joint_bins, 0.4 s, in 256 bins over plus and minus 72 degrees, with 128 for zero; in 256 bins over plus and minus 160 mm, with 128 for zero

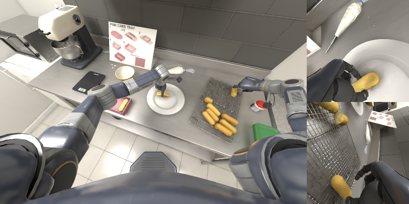R joints 71 70 -77 37 115 -61 -125, 557 -590 87, 50 -28 -82, 48 88 0, 26, tips 21 17 125, 21 76 126, 5 40 63, -10 38 59, -21 38 54. L joints -4 64 -76 53 46 -73 50, 554 -62 29, -30 6 -95, -94 12 31, 12, tips 21 -26 125, 21 -66 125, 6 -40 64, -10 -38 59, -21 -38 54. Torso joints 693. Base. Head 0 58. Camera 103 -3 640, 53 0 -85, 0 -100 0

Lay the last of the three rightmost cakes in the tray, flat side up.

128 128 128 128 128 128 128 69 128 128 128 128 128 128 128 128 128 128 128 128 128 128 128 129 130 129 131 129 124 128 27 128 128 128 128 128 128 128 128 128 128 128 128 128 128 128 128 128 128 128 128 128
